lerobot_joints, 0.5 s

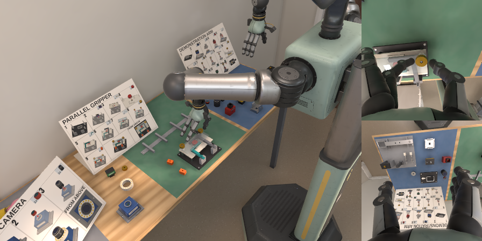R joints 138 37 -123 122 -69 31 79, 447 -188 343, 0 0 -100, 0 100 0, 126, tips 0 -75 145, 23 74 147, 0 74 147, -23 74 147. L joints 97 44 -121 112 -64 -5 -125, 459 240 82, -1 1 -100, -18 -98 0, 31, tips 0 25 145, 23 -97 134, 0 -23 146, -23 -99 133. Torso joints 770. Base. Camera -267 995 1098, 56 -49 -67, -71 -69 -9
{"right_j1.pos": 138.3, "right_j2.pos": 37.0, "right_j3.pos": -123.1, "right_j4.pos": 121.8, "right_j5.pos": -69.4, "right_j6.pos": 30.9, "right_j7.pos": 79.3, "right_grip.pos": 100, "right_thumb_x.pos": 0.0, "right_thumb_y.pos": -75.3, "right_thumb_z.pos": 145.1, "right_index_x.pos": 23.0, "right_index_y.pos": 73.7, "right_index_z.pos": 146.7, "right_middle_x.pos": 0.0, "right_middle_y.pos": 73.7, "right_middle_z.pos": 146.7, "right_ring_x.pos": -23.0, "right_ring_y.pos": 73.7, "right_ring_z.pos": 146.7, "left_j1.pos": 96.9, "left_j2.pos": 44.3, "left_j3.pos": -121.2, "left_j4.pos": 111.5, "left_j5.pos": -64.0, "left_j6.pos": -4.7, "left_j7.pos": -125.3, "left_grip.pos": 24, "left_thumb_x.pos": 0.0, "left_thumb_y.pos": 25.1, "left_thumb_z.pos": 144.9, "left_index_x.pos": 23.0, "left_index_y.pos": -97.4, "left_index_z.pos": 133.7, "left_middle_x.pos": 0.0, "left_middle_y.pos": -23.2, "left_middle_z.pos": 146.3, "left_ring_x.pos": -23.0, "left_ring_y.pos": -98.6, "left_ring_z.pos": 132.7, "t1.pos": 770.0, "forward.pos": 0.0, "left.pos": 0.0, "turn_left.pos": 0.0}

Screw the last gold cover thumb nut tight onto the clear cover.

{"right_j1.pos": 138.1, "right_j2.pos": 37.0, "right_j3.pos": -123.2, "right_j4.pos": 121.9, "right_j5.pos": -69.2, "right_j6.pos": 30.6, "right_j7.pos": 79.4, "right_grip.pos": 100, "right_thumb_x.pos": 0.0, "right_thumb_y.pos": -75.3, "right_thumb_z.pos": 145.1, "right_index_x.pos": 23.0, "right_index_y.pos": 73.6, "right_index_z.pos": 146.8, "right_middle_x.pos": 0.0, "right_middle_y.pos": 73.6, "right_middle_z.pos": 146.8, "right_ring_x.pos": -23.0, "right_ring_y.pos": 73.6, "right_ring_z.pos": 146.8, "left_j1.pos": 93.7, "left_j2.pos": 45.0, "left_j3.pos": -117.6, "left_j4.pos": 110.5, "left_j5.pos": -66.1, "left_j6.pos": -5.7, "left_j7.pos": -90.2, "left_grip.pos": 22, "left_thumb_x.pos": 0.0, "left_thumb_y.pos": 22.1, "left_thumb_z.pos": 144.8, "left_index_x.pos": 23.0, "left_index_y.pos": -102.7, "left_index_z.pos": 128.9, "left_middle_x.pos": 0.0, "left_middle_y.pos": -20.7, "left_middle_z.pos": 146.2, "left_ring_x.pos": -23.0, "left_ring_y.pos": -102.7, "left_ring_z.pos": 128.9, "t1.pos": 772.0, "forward.pos": 0.0, "left.pos": -0.1, "turn_left.pos": 0.0}
